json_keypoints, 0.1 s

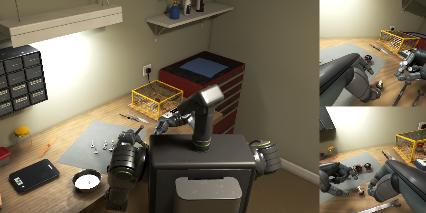R 785 120 929, -35 60 -72, 87 50 0, 0, tips 17 45 147, 22 59 149, 8 52 81, -12 49 72, -25 48 65. L 737 207 916, 35 -56 -75, -84 -54 0, 31, tips 18 -22 148, 18 -90 149, 7 -52 88, -12 -48 78, -25 -47 71. Camera -845 220 2075, 86 -7 -50, -5 -100 4
{"right": {"points": [826.1, 47.5, 1015.6, 775.9, 114.8, 929.3, 793.2, 124.8, 929.3], "thumb": [17.3, 44.5, 147.3], "index": [21.9, 58.6, 148.8], "middle": [7.9, 51.7, 81.3], "ring": [-12.2, 48.6, 72.3], "little": [-25.4, 47.5, 65.1]}, "left": {"points": [694.3, 274.6, 1005.4, 715.0, 193.5, 915.7, 758.3, 220.9, 915.5], "thumb": [17.6, -21.6, 148.5], "index": [18.2, -89.6, 148.8], "middle": [7.4, -51.5, 88.2], "ring": [-11.6, -47.5, 78.4], "little": [-25.5, -46.8, 70.8]}}

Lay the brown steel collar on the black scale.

{"right": {"points": [826.2, 47.3, 1015.3, 775.8, 114.5, 929.1, 793.4, 124.6, 929.1], "thumb": [17.3, 47.7, 146.3], "index": [21.5, 61.6, 148.7], "middle": [7.8, 51.7, 82.1], "ring": [-12.4, 49.3, 73.0], "little": [-24.8, 47.5, 64.9]}, "left": {"points": [693.9, 274.7, 1004.7, 715.2, 193.4, 915.2, 758.7, 221.2, 915.3], "thumb": [17.6, -21.5, 148.5], "index": [18.2, -89.8, 148.8], "middle": [7.4, -51.6, 88.3], "ring": [-11.7, -47.7, 78.9], "little": [-25.2, -46.8, 70.9]}}
